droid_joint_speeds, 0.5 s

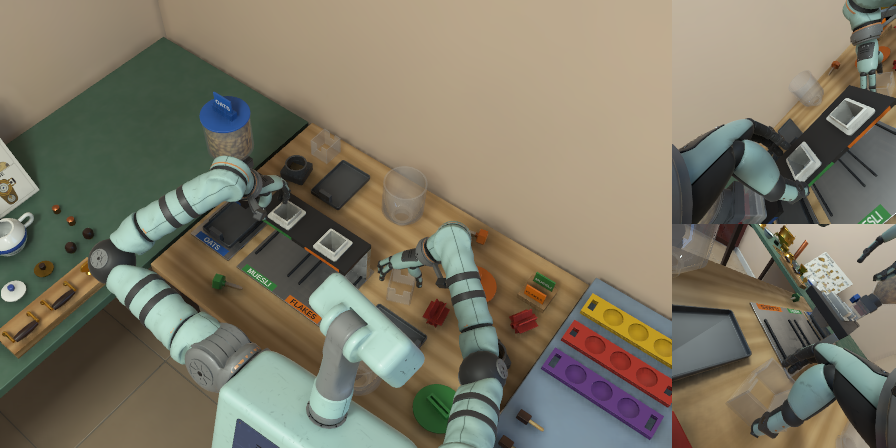R joints 87 6 -32 54 107 -105 -26, 568 122 53, 0 0 -100, -34 94 1, 74, tips 13 -4 104, 18 83 105, 3 82 105. L joints 0 92 50 122 119 -99 60, 458 392 245, 0 0 -100, -100 7 0, 47, tips 12 -10 105, 18 -69 106, 3 -69 105. Torso joints 101. Base. Camera -242 -281 1478, 48 35 -80, 58 -81 -1

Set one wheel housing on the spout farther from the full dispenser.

[-0.02, -0.01, 0.00, -0.01, -0.02, 0.02, -0.03, 0.21, 0.000, 0.012, 0.000, 0.000, -0.012, 0.000, 0.000, -0.009, 0.000, 0.00, 0.00, 0.00, 0.00, 0.00, 0.00, 0.00, 0.42, 0.000, 0.000, 0.000, 0.000, 0.000, 0.000, 0.000, 0.000, 0.000, 0.000, 0.000, 0.000, 0.000]
